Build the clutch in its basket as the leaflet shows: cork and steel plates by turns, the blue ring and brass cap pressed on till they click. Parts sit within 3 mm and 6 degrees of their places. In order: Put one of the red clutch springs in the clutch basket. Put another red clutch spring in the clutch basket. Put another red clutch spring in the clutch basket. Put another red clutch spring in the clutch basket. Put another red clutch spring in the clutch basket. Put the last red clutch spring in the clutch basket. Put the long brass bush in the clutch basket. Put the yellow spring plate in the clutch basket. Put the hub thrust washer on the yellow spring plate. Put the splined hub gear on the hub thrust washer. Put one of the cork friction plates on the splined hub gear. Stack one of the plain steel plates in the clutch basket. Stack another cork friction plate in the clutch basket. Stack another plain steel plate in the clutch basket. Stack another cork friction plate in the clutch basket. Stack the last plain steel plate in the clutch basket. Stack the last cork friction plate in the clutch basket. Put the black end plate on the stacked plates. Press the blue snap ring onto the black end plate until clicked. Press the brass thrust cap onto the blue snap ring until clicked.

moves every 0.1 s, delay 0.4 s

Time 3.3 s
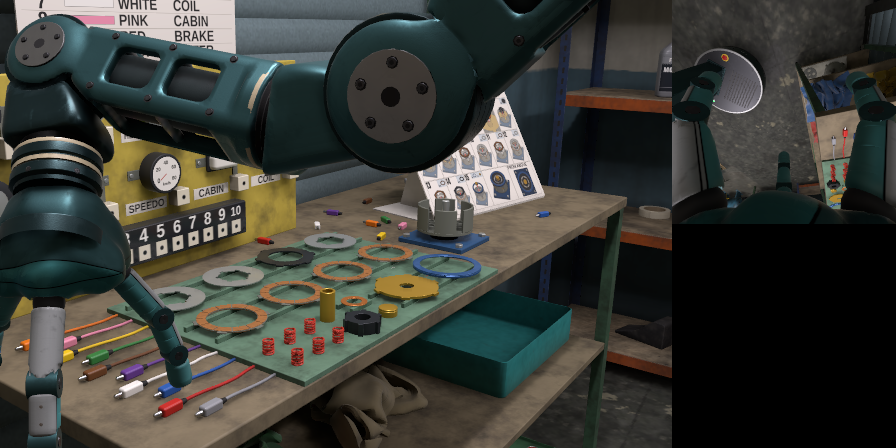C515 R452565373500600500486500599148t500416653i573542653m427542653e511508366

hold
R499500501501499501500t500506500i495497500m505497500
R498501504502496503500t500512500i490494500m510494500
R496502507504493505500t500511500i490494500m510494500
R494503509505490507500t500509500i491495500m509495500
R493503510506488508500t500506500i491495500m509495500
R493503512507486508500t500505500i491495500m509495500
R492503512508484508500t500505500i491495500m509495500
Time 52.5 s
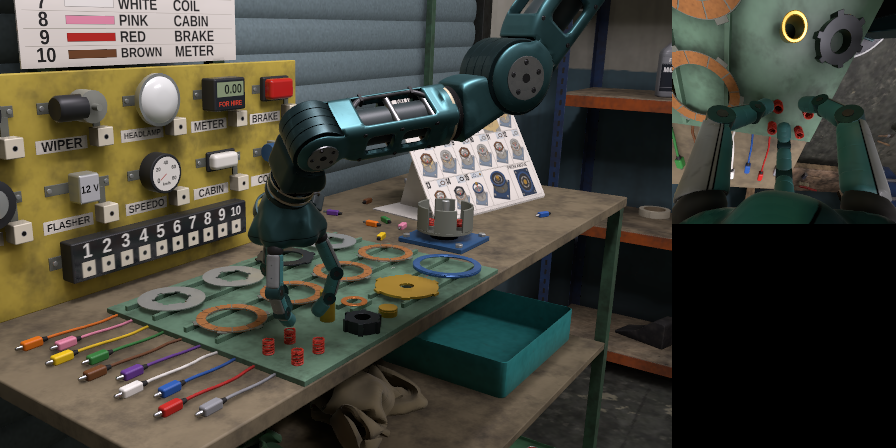C515 R487589477509600501561495421032t500477652i523513652m480511653e552513486

R500506500i499499500
hold
hold
hold
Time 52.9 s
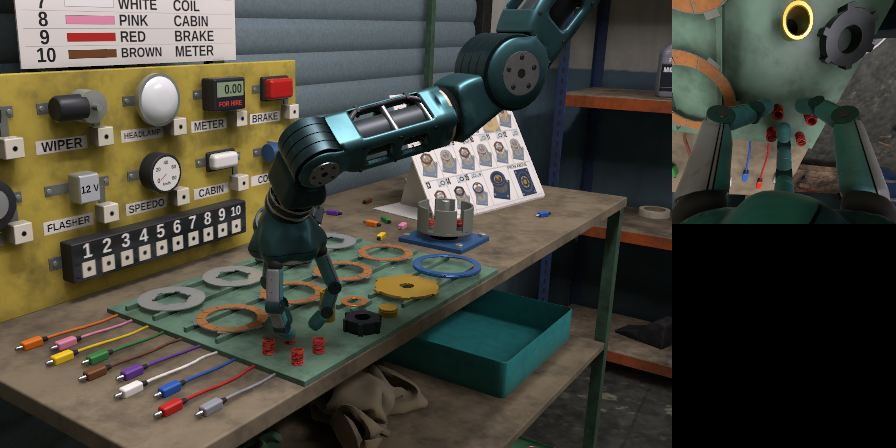C515 R487593477509600501561495421030t500477652i521512652m480511653e550511485

Rt500504501i503502500m503498501
hold
Rt500505500
Rt500504499i504502500m503498500
Rt500503499i504502500m503498500
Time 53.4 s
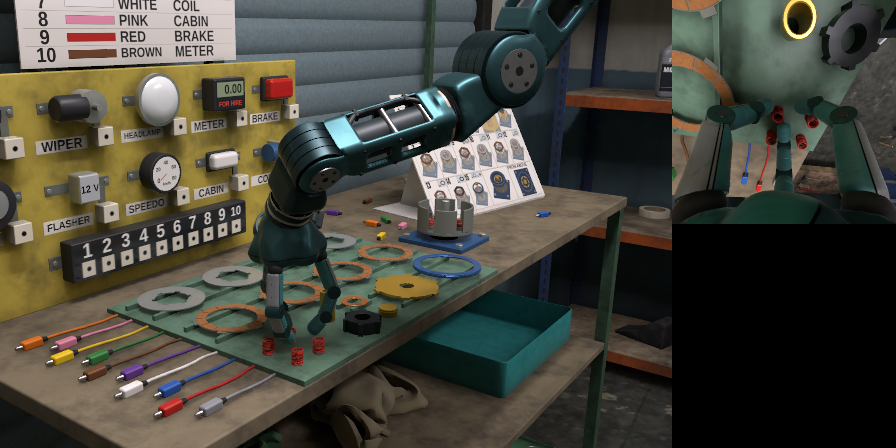C515 R487594477509600501561495421029t500478653i520512652m481511653e550511485

Ri504502500m503498500
Rt500502500
Rt500503499m503498500
Rt500504499
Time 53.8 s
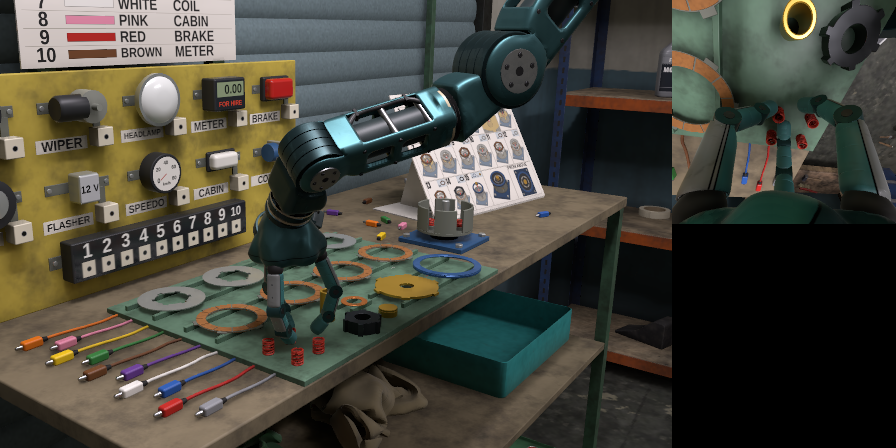C515 R487594477509600501561495421026t500483653i525514652m484509654e550511485

Rt500505499
Rm503498499
hold
hold
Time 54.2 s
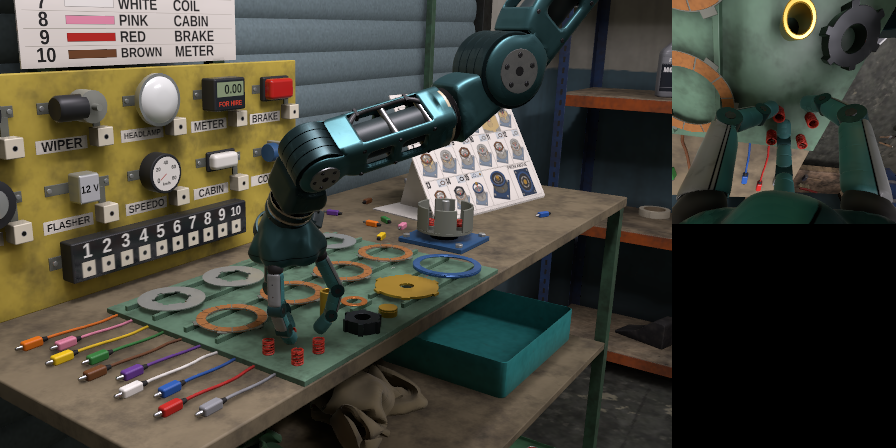C515 R487594477509600501561495421027t500484653i527516652m485509655e550511485

R500497500
R500492500
R500488500
R501485501
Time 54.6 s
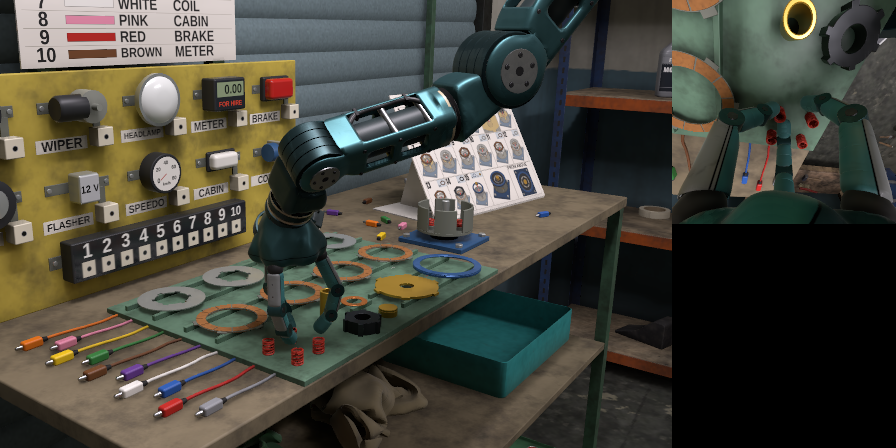C515 R487594477509600501561495421026t500485653i527516652m484509655e550511485

R503483506500502500500
R506482512500505500500
R512482520500508499500
R516482527500511499500
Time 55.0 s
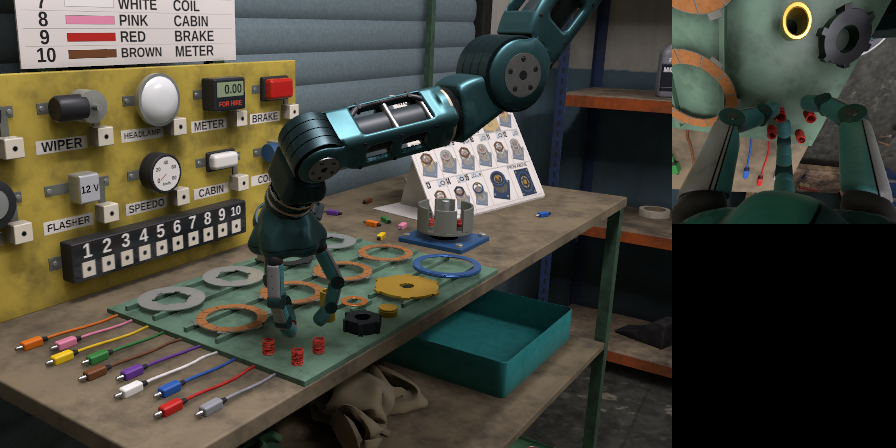C515 R487589477509600501561496421026t500485653i527516652m484509656e552513486

R519483534500514500500
R521484539500515500500
R523487541500516499500
R523490541500517499500
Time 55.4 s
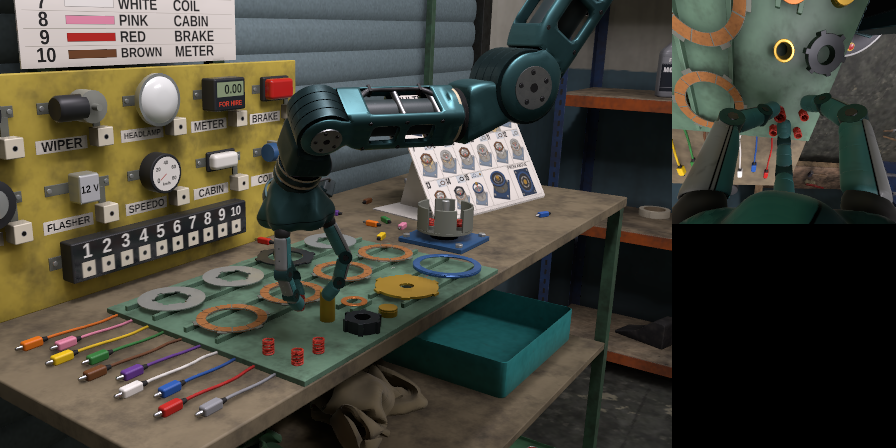C515 R491582483509600500554495416026t500485653i527516652m484509656e556516489

R523493540500517499500
R522494540500518500500
R522495540500518500500
R523496540500518500500
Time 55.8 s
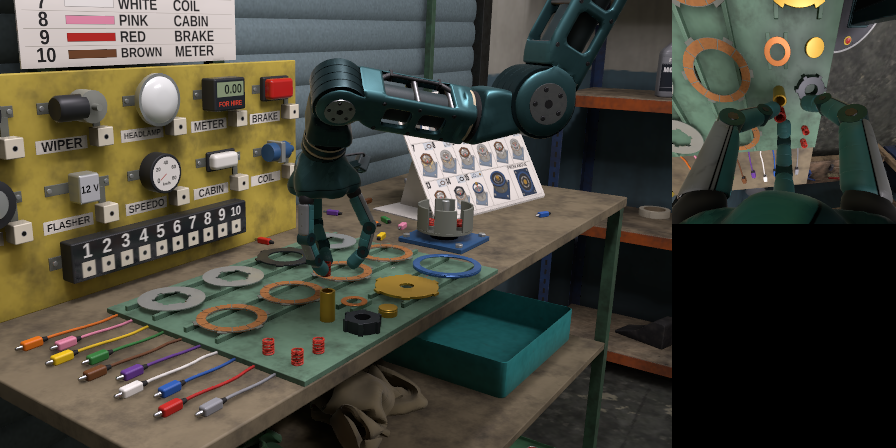C515 R501576500508600497532495405026t500485653i527516652m484509656e566523499

R523498540500518499500
R523498540500518499500
R523498540500519500500
R523498540500519500500
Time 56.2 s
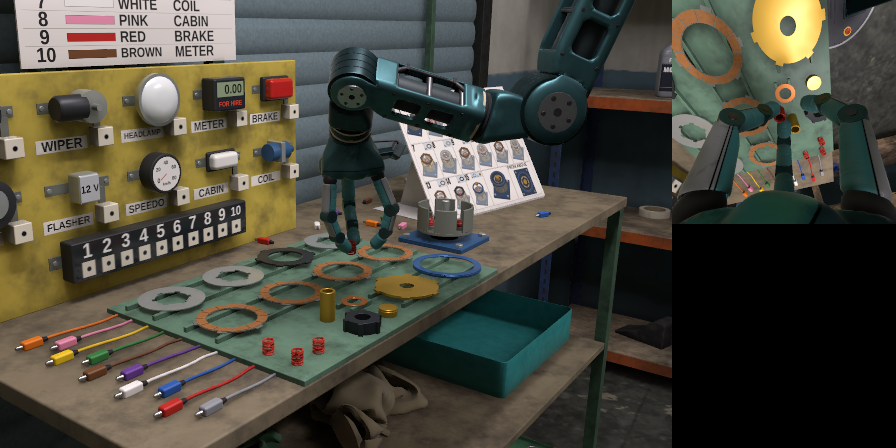C515 R510574517507600494507494400026t500485653i527516652m484509656e573526505

R523499540500519500500
R522499540501519500500
R523499540501519500500
R523500540500519500500
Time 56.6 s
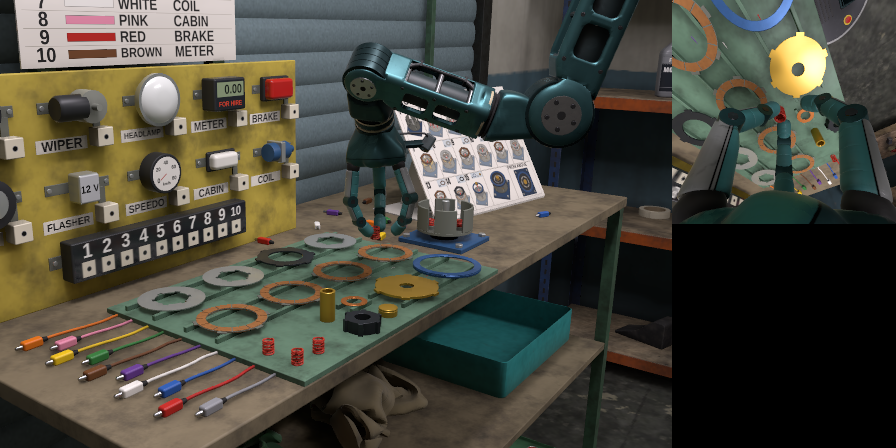C515 R520573533505600492480493402026t500485653i527516652m484509656e577527510

R523500540500519500500
R522500540501519499500
R522499540501519499500
R523500540500519500500
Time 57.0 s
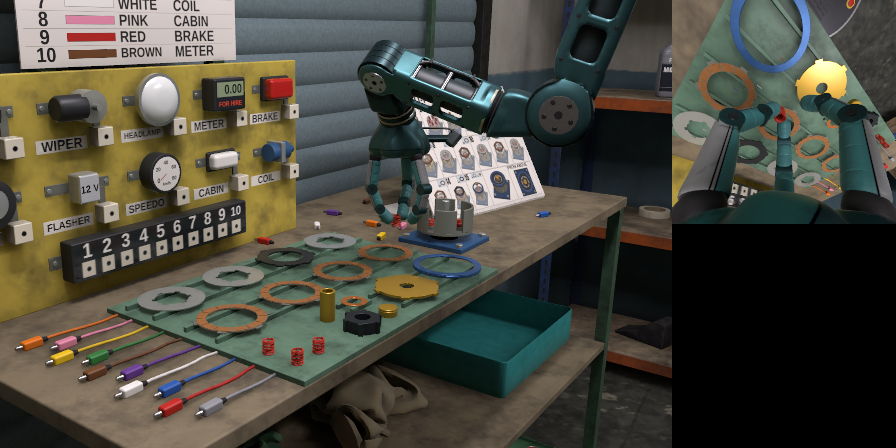C515 R529573550502600491454492412026t500485653i527516652m484509656e580527514

R523500540500519500500
R523500540501519500500
R523500540501518500500
R522501539501517500500
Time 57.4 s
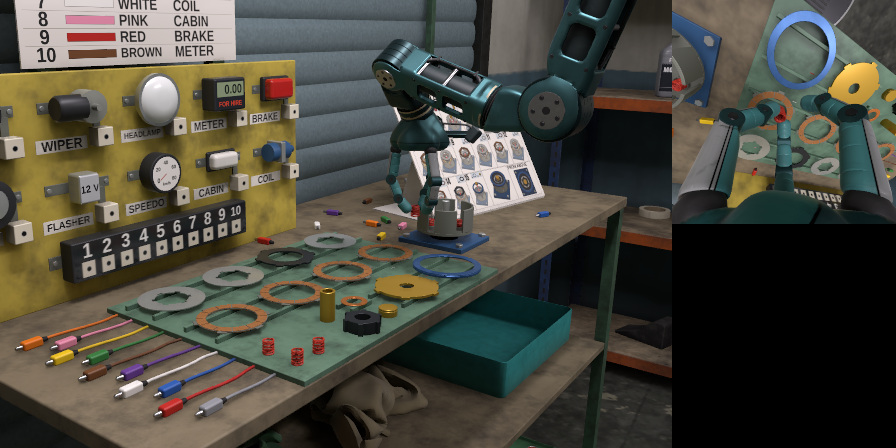C515 R539573566500599490432492427026t500485653i527516652m484509656e579526521

R520502536501516500500
R517503531501514500500
R513503522500510500500
R508502513500506500500
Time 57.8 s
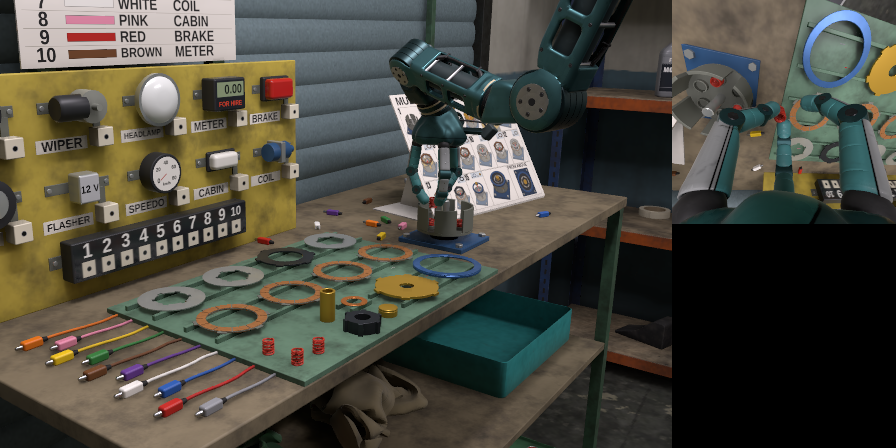C515 R548573583496599491415492448026t500485653i527516652m484509656e579524530

R504502506
R501502501
hold
hold
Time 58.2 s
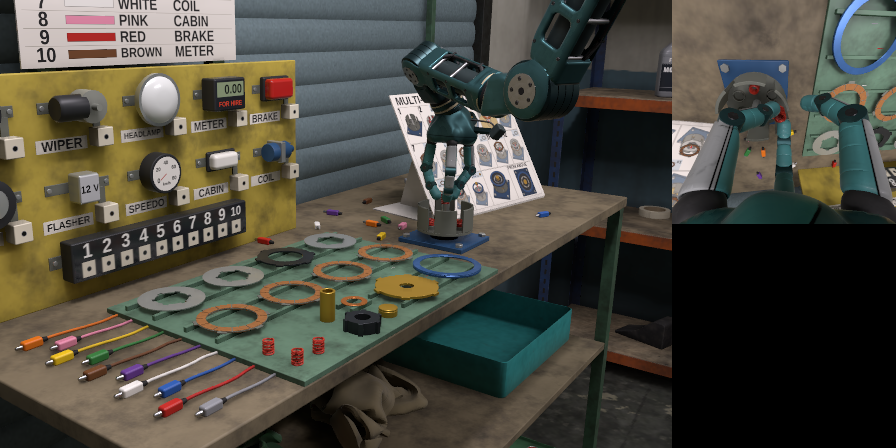C515 R554574593495599491408492461026t500485653i527516652m484509656e578521537

R499500500
hold
hold
hold
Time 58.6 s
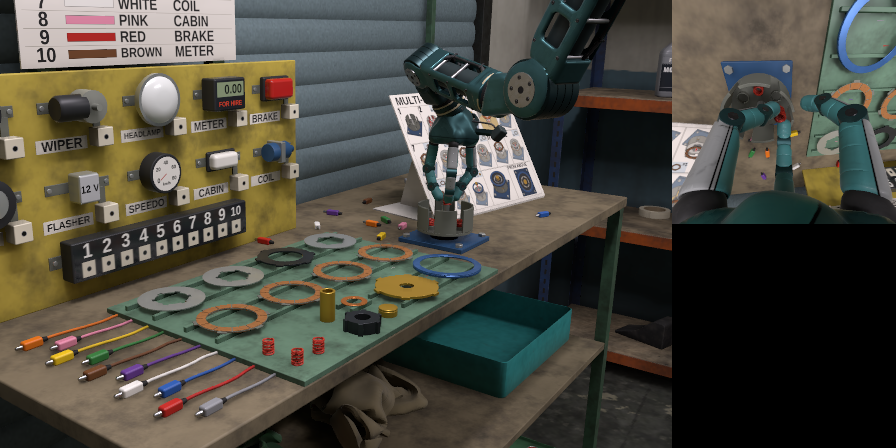C515 R554575593495600492408492462026t500485653i527516652m484509656e578521537

hold
R500503502499500501500
R500506503499500502500
R501510502
R501513501
R501516500
R500517500
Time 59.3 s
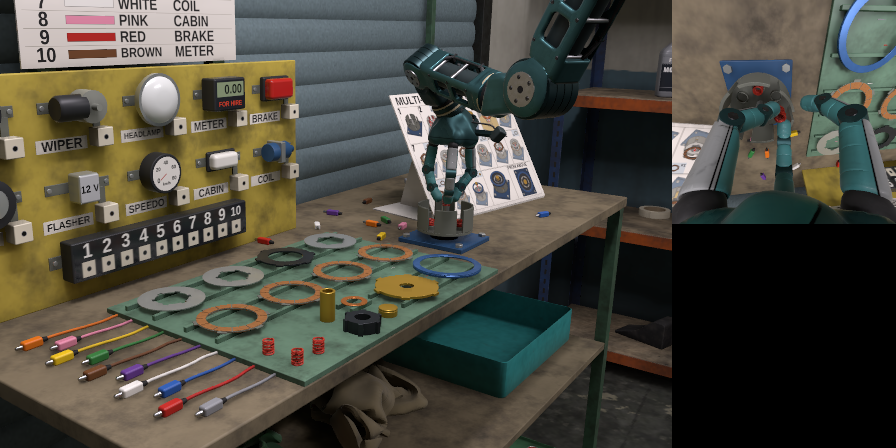C515 R554576594493599491408490462026t500485653i527516652m484509656e578521538

R500514499
R500510500
R500506500500500500500
R500504500
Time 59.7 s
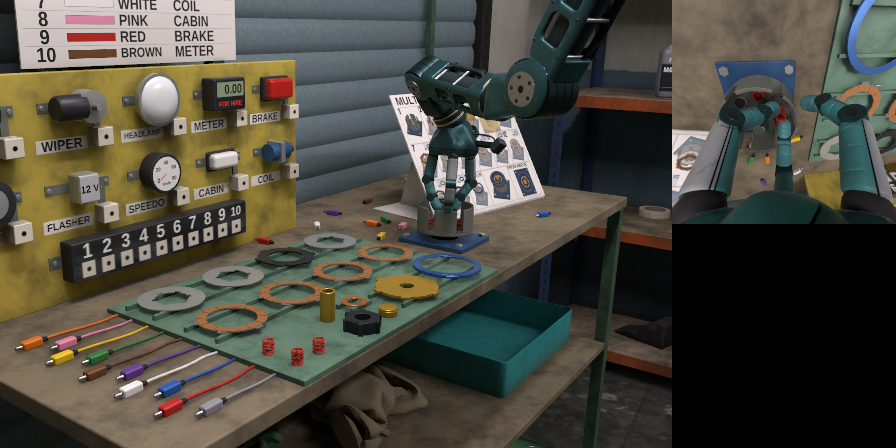C515 R554582594493599491408490462026t500485653i527516652m484509656e579521538

R500503500
hold
R500501500
hold
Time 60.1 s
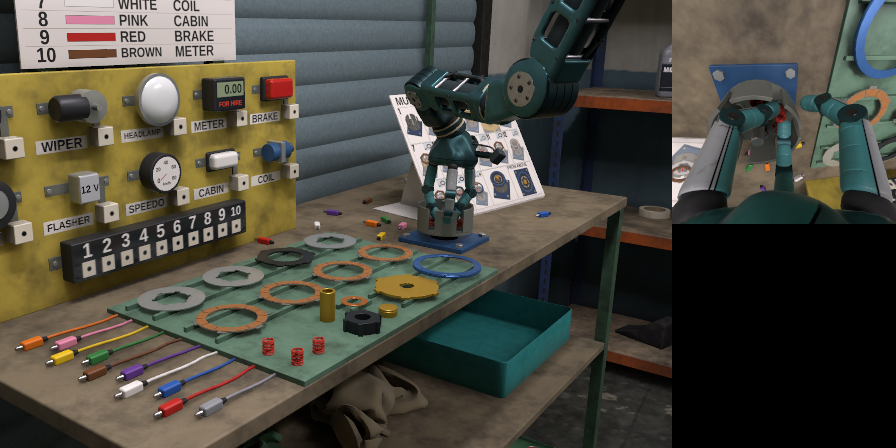C515 R554585594493599490408490462026t500485653i527516652m484509656e579521538

hold
hold
R500502500
R500503500
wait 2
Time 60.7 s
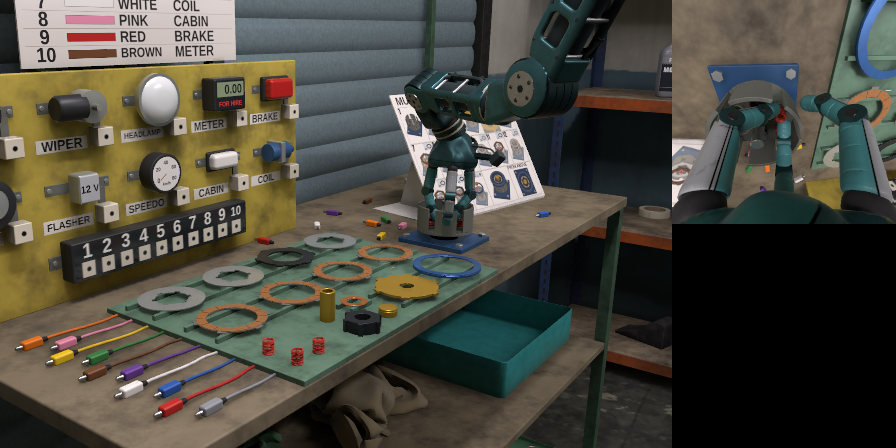C515 R554586594493599491408490462026t500485653i527516652m484509656e579521538

hold
hold
hold
R500498500
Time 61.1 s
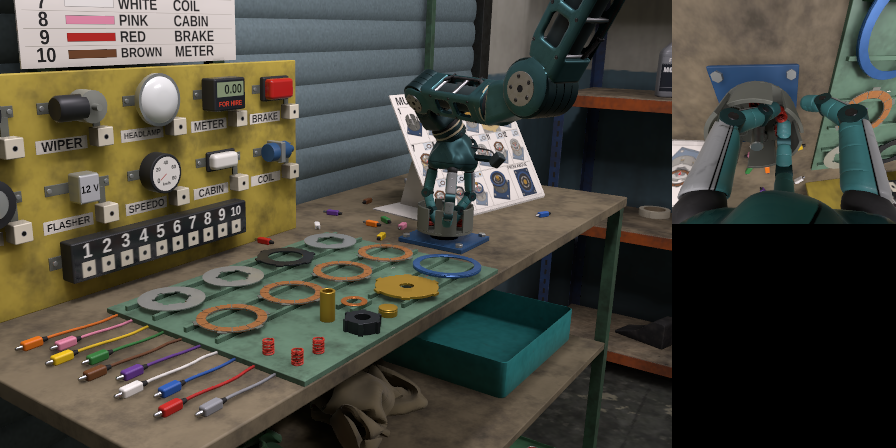C515 R554587594493599491408490462026t500486653i527516652m484509656e578521538

R500494500
R500487500
R500481500
R500478500
R500479499
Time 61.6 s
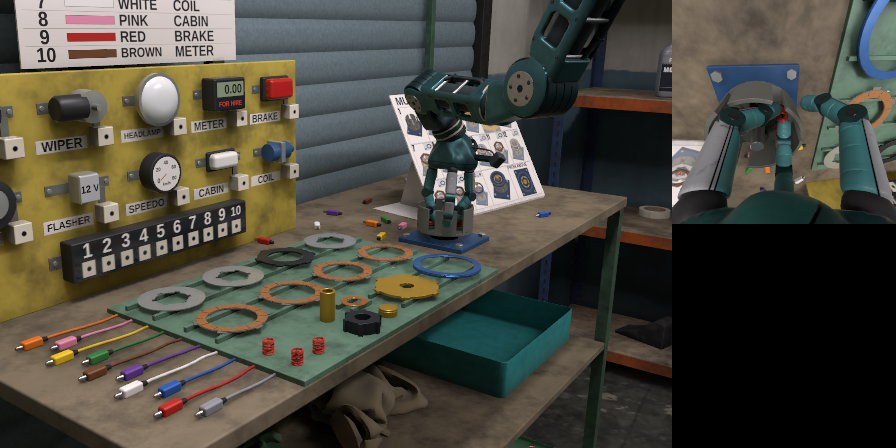C515 R554586594493599491408490462026t500486653i527516652m484509656e579521538

R500485500
R499492500
hold
R500499500
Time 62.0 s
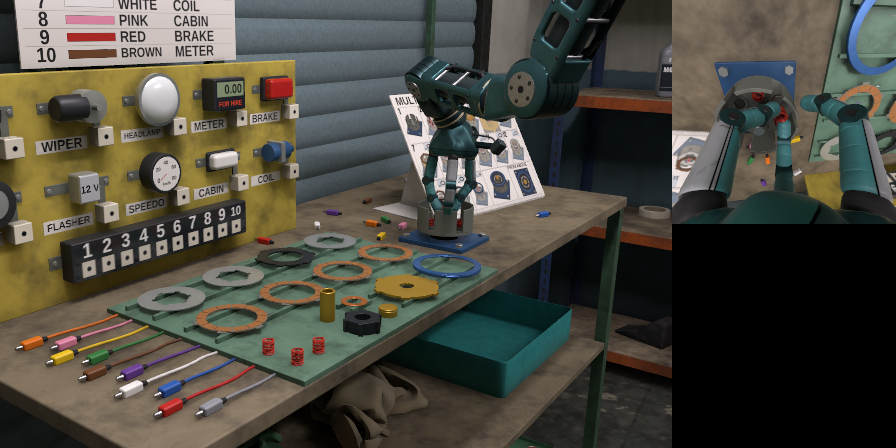C515 R554579594493599491408490462026t500486653i527516652m484509656e579521537

hold
hold
hold
R500503501496500501500
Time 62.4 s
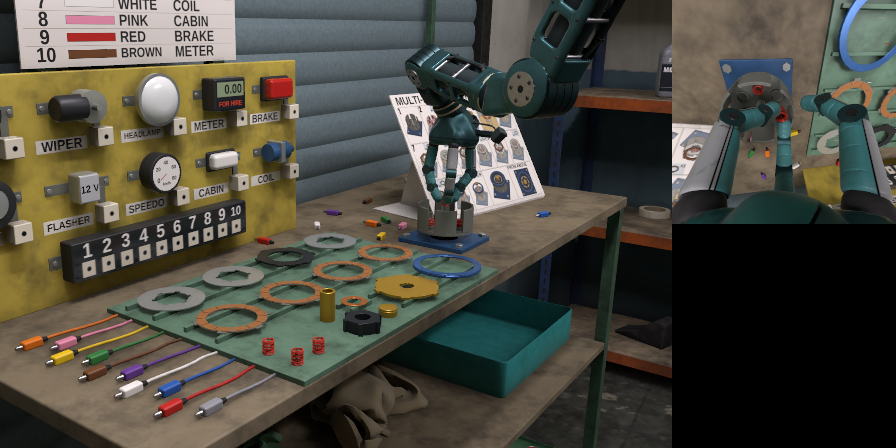C515 R554575594493599491408490462026t500486653i527516652m484509656e579521538

R500506502493500501500
R500509503494500501500
R500512502
R500515500
R500516499
R500514499
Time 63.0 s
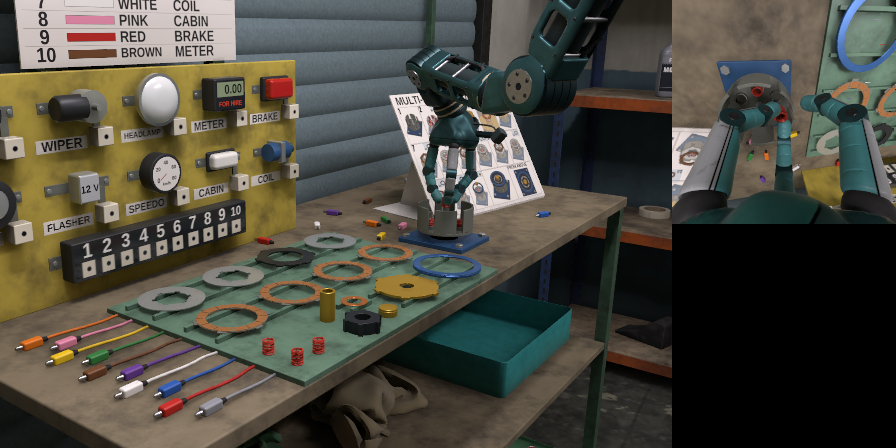C515 R554576594492599486408487462026t500486653i527516652m484509656e578520540

R500510500
R500506500
R500504500
R500503500
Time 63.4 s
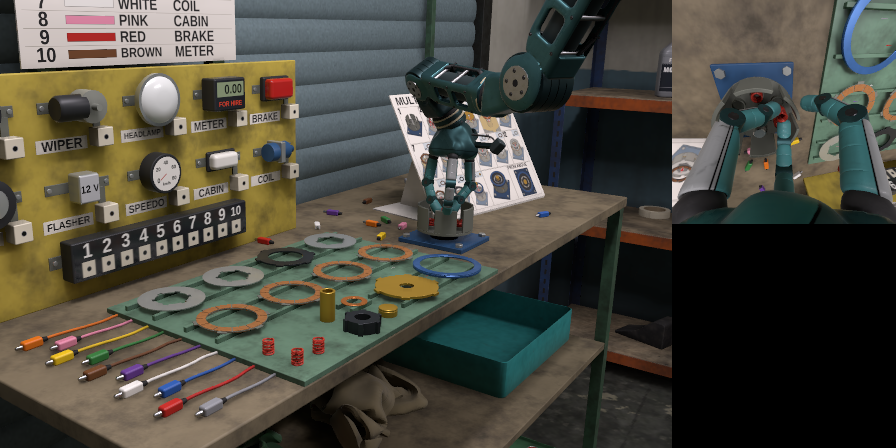C515 R554582594492598483408486463026t500486653i527516652m484509656e578519541

R500503500
hold
hold
hold
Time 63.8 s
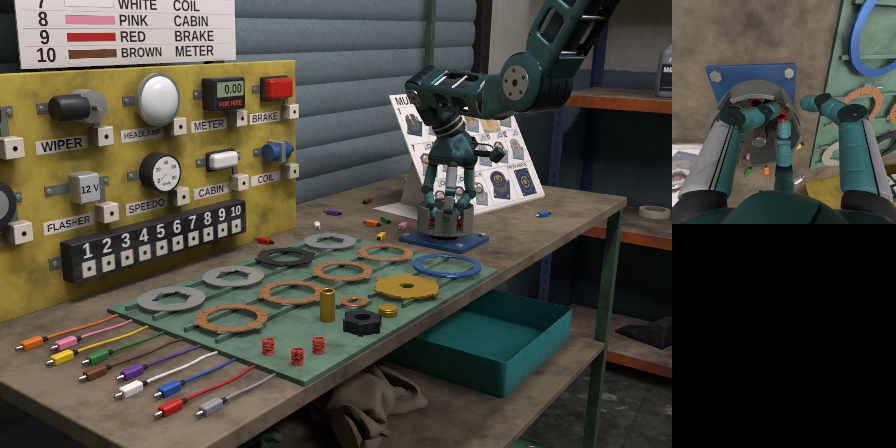C515 R554586594492598483408486463026t500486653i527516652m484509656e578519541

R500501500
R500502500
R500502500
hold
Rt500496500
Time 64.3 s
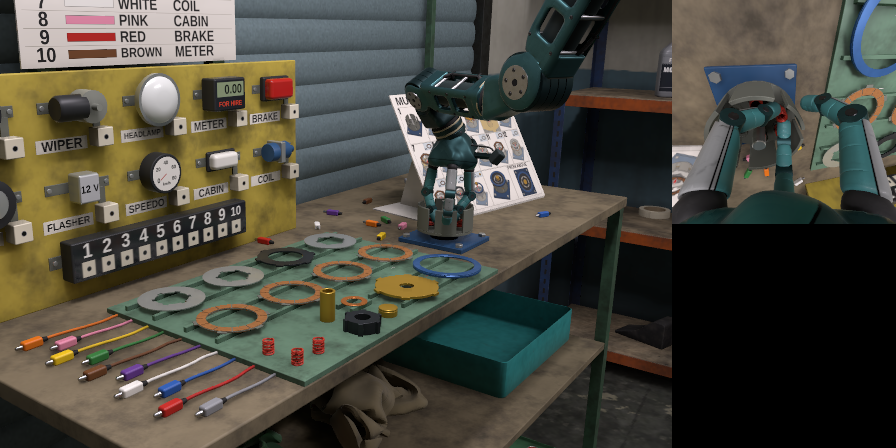C515 R554586594492598484408486463026t500486653i527516652m484509656e577519542

Rt500497499
hold
Rt500499499
Rt500500499
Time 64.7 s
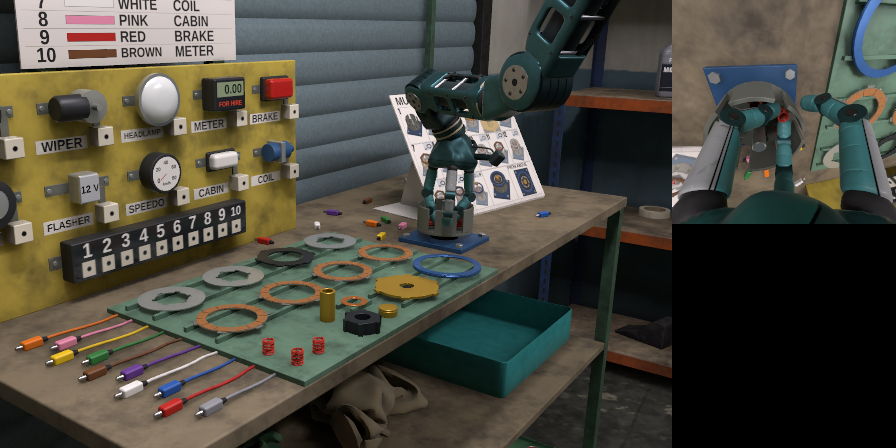C515 R554587594492598484408486463025t500486653i527516652m485509655e577519542

Rt500501500m502499500
Rm502499500
Rt500501501
Rm502499500
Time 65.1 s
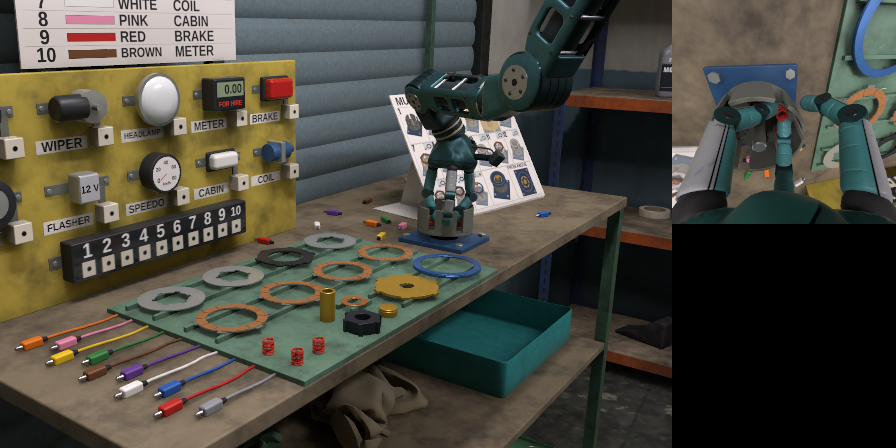C515 R554587594492598484408486463026t500483652i527516652m487508654e577519542

hold
R500498499m502499499
R500494499t500501500m502499499
R500487500t500502500m503499499
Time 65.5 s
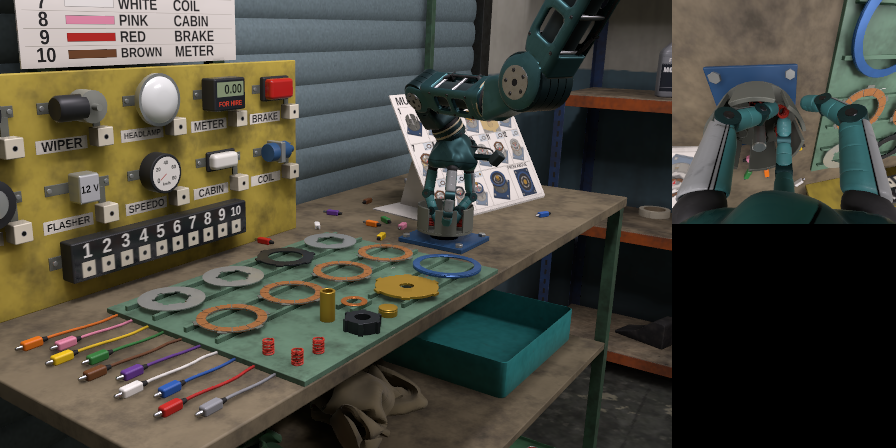C515 R554587594492598484408486463024t500484652i527516652m488507655e577519542

R500481501t500501500m502499500
R500478500
R501479500t500499500
R500485500
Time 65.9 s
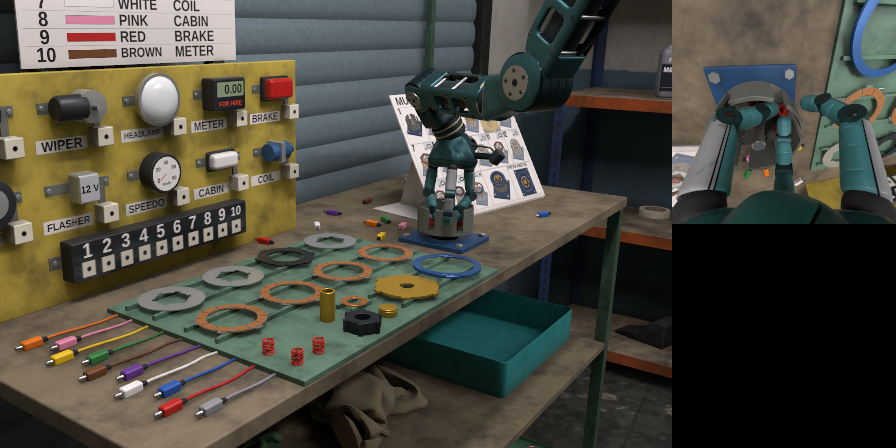C515 R554585594492598484408486463023t500484652i527516652m489506654e578519541

R500492500
hold
hold
hold
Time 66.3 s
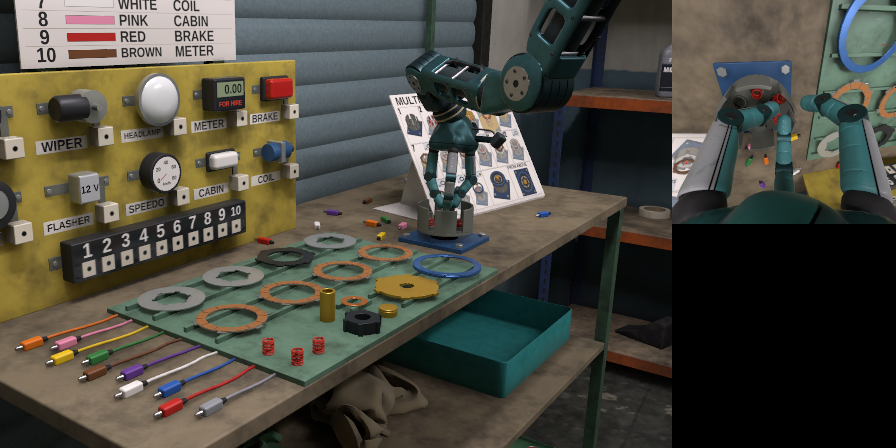C515 R554577594492598484408486463022t500485652i527516652m491505654e578519541

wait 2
R500500500500498500500t500493500i493496500m489506498
R500500500501495499500t500490500i495497500m487508498
R500500499502491499500
R499500499502487499500
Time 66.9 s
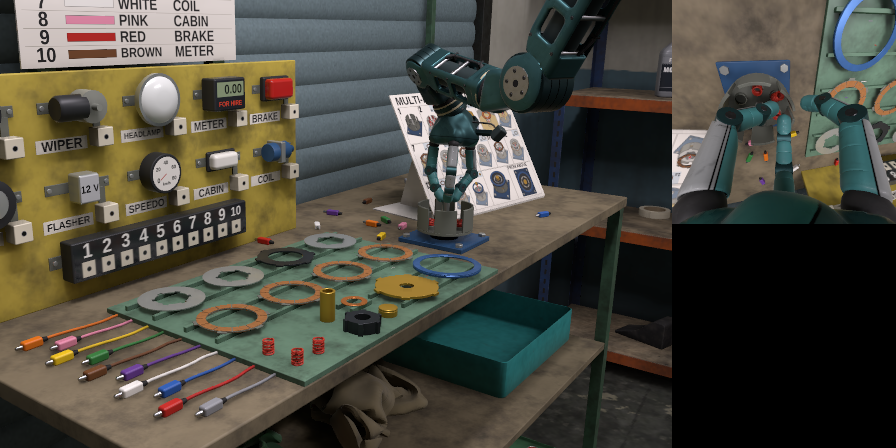C515 R554576594492598484408486463022t500484653i527516652m491505654e578519541

R499499500502485499500
R499499500503483499500
R500500500503482500500
R500500499503482500500
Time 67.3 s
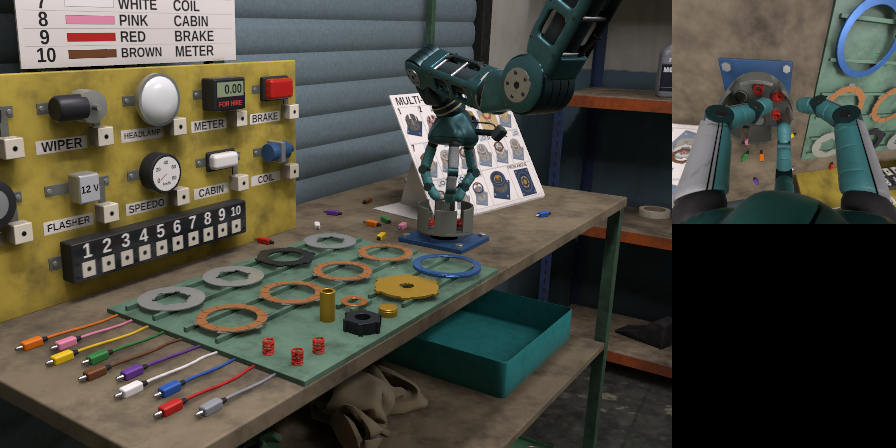C515 R554576594495599485413488452034t500474653i522513652m479512652e578520539

R500499500504482500500
R500500500504482500500
R500500499503482500500
R500500499503482501500
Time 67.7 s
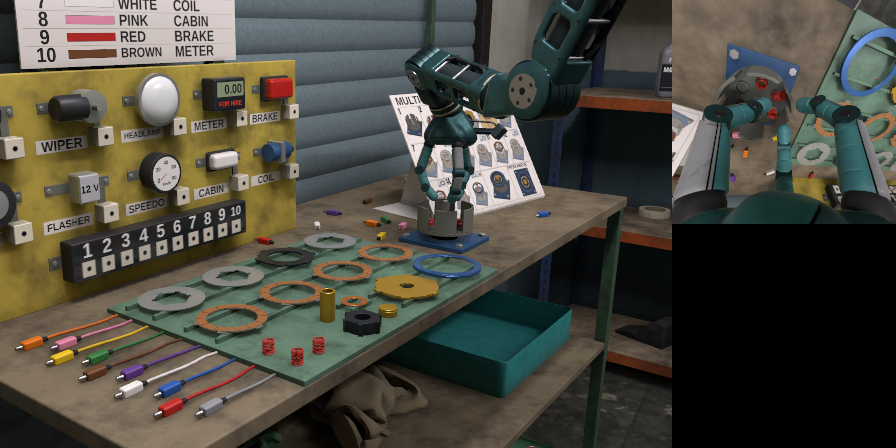C515 R554575594499599487428491431035t500474653i522513652m478513652e579522535

R500500500503482501500
R500500500503482501500
R500500500503482501500
R500500500503483501500
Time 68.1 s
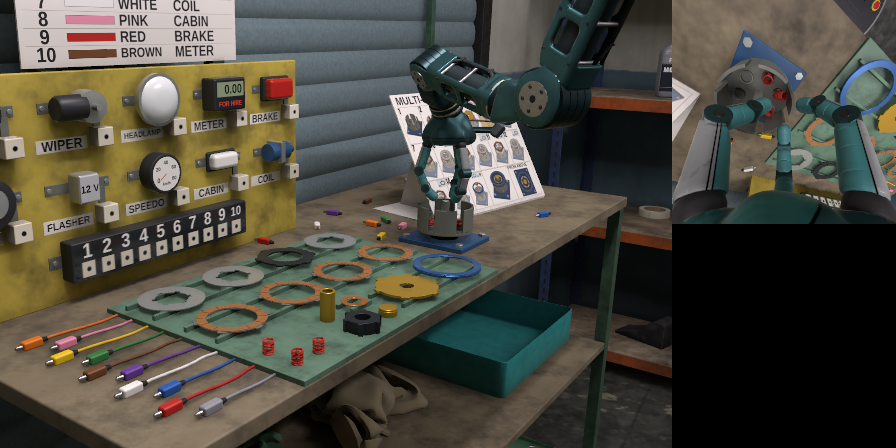C515 R554575594502600492448494415035t500474653i522513652m478513652e582525530

R501500499503484502500
R500500499503486502500
R500500499502490501500
R500501500501494500500
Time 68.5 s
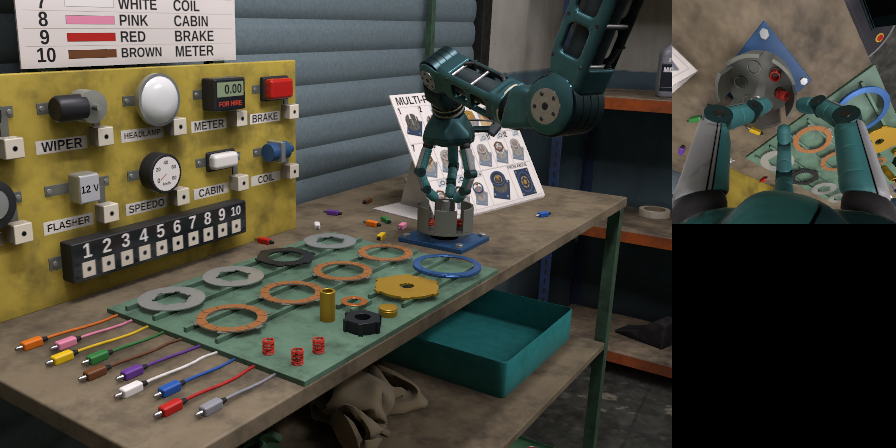C515 R554575594502600497472498404035t500474653i522513652m478513652e586526526

hold
hold
R500501500
hold
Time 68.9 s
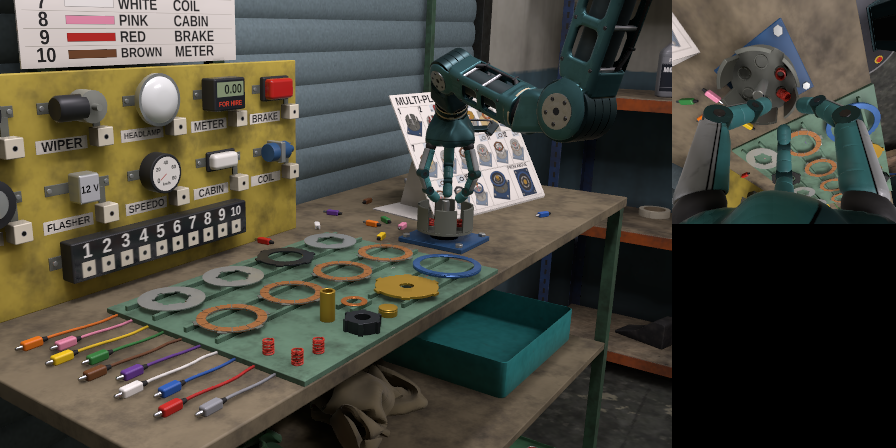C515 R554575594501600500486500401035t500474653i522513652m478513652e588527523

R500500500
hold
hold
R500500500499502500500
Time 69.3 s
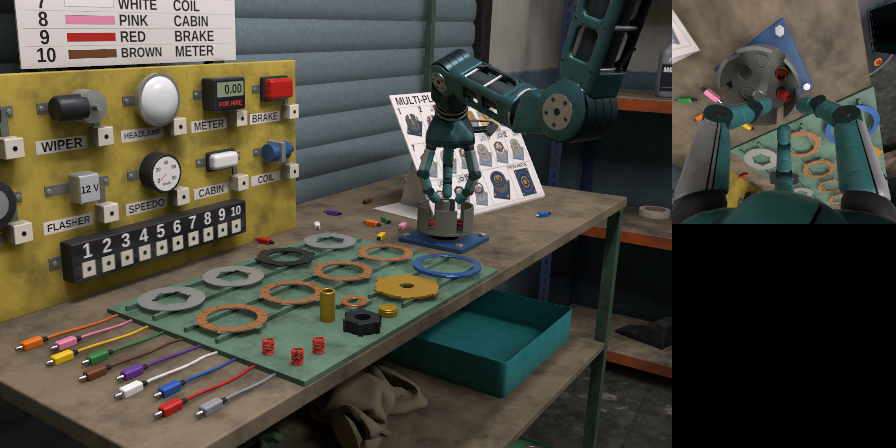C515 R554576594501600500487500401035t500474653i522513652m478513652e588528523

R500500500498505499500
R500499500497509498500
R500499499497512498500
R500499499496515497500
R500500499495517497500
R500500499494517497500
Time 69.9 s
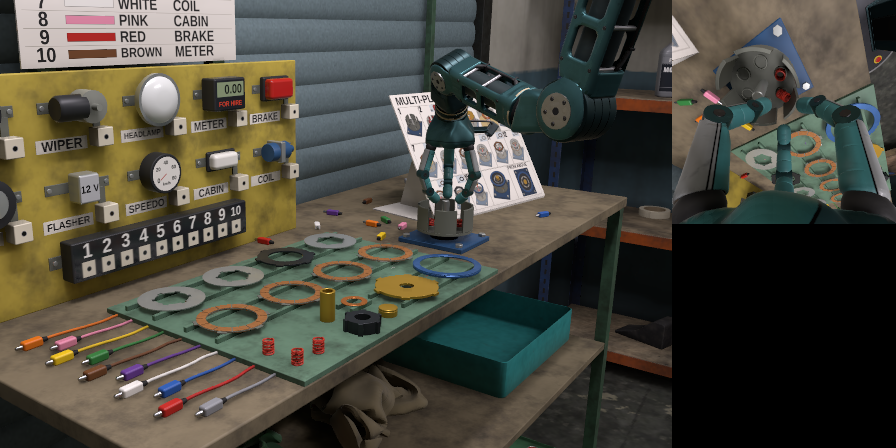C515 R554576594501600498482499402035t500474653i522513652m478513652e587527524

R501500499494518498500
R500499499494518498500
R501499499493518498500
R501500499493517499500
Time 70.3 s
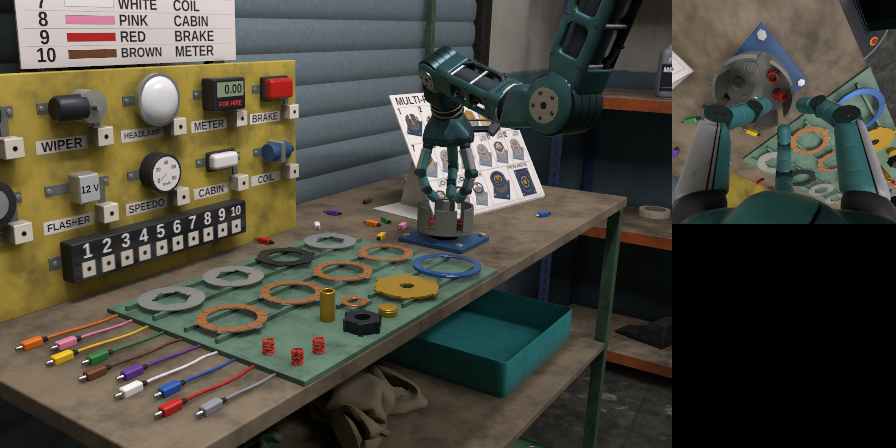C515 R555575594504600492461494408035t500474653i522513652m478513652e583525530

R501500499493517499500
R501500500494518500500
R501500500494518500500
R501502499494516500500
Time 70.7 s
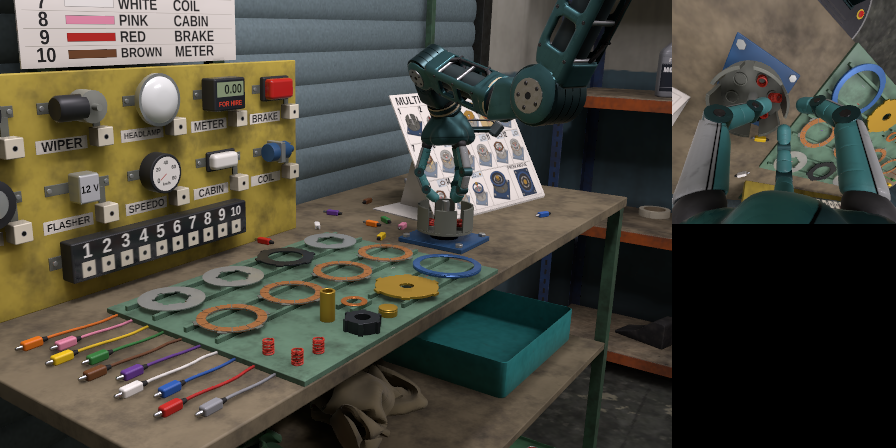C515 R555575593503598481439487422035t500474653i522513652m478513652e579522536

R500501499495513501500
R500501499497509501500
R500501499498506500500
R500502499
